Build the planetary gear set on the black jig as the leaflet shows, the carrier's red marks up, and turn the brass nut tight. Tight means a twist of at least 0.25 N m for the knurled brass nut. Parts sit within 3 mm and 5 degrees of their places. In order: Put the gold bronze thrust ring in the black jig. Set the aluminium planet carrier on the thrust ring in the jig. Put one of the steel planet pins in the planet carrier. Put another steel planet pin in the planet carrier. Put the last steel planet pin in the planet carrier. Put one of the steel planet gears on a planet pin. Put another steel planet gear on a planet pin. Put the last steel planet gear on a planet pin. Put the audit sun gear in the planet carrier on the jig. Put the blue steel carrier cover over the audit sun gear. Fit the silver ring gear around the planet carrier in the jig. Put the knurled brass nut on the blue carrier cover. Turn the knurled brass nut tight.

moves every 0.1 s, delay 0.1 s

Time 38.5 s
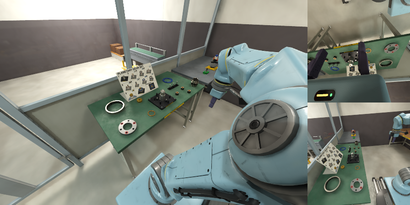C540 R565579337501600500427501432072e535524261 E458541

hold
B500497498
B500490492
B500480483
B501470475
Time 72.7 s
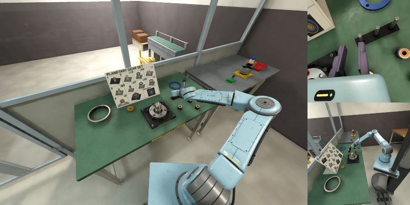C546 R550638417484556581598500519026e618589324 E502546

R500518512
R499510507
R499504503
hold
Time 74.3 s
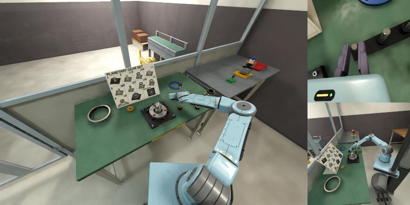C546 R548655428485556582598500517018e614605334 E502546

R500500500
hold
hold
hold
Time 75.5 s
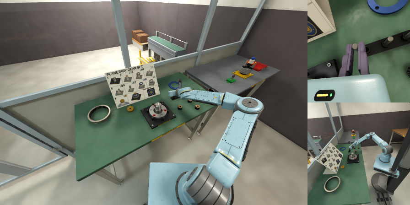C546 R543644425474556579595500531011e614596332 E502546

R480490487499482500500e496478495
R480492487499482500500e492475497
R480495487500482501500e487470498
R482497488500484501500e481467500
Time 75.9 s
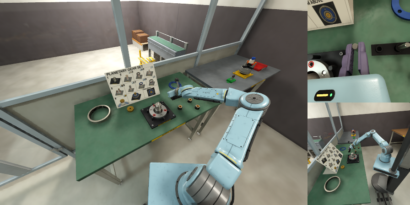C546 R534640420454556569583500555011e612587329 E502546

R484499490499486500500
R485499491500486500500
R485498491501486500500
R485498489500485500500
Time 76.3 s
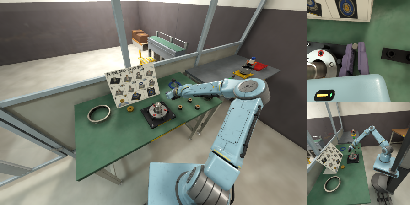C546 R527640415440556557569500572011e599569330 E502546

R483499487499484500500
R481500486499483501500
R481500486500482501500
R481500486500482500500
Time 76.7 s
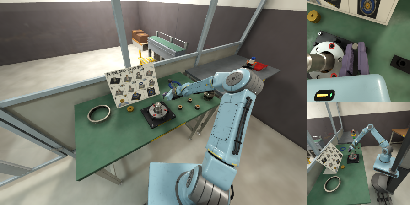C546 R519640409427556540549501587011e584559332 E502546

R481500486500483500500
R481501486500482500500
R482502486500482500500
R482502486499483500500
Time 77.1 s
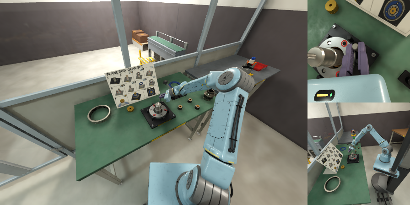C546 R511640403419556520524500597011e579559335 E502546

R482502486500483500500
R483503486500483500500
R485503488500484500500
R487502489500486500500
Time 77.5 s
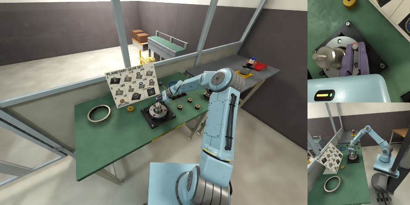C546 R503641397417556498498500600011e574562339 E502546

R490502492499490500500
R494501495500493500500
R497501498
hold
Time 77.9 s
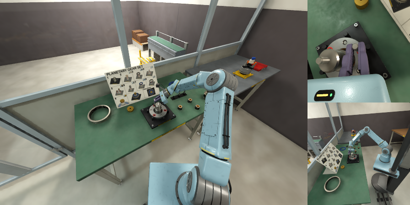C546 R500642394418556487484500599011e571565341 E502546

hold
hold
R500502499
R499505499500500501500
R499506500
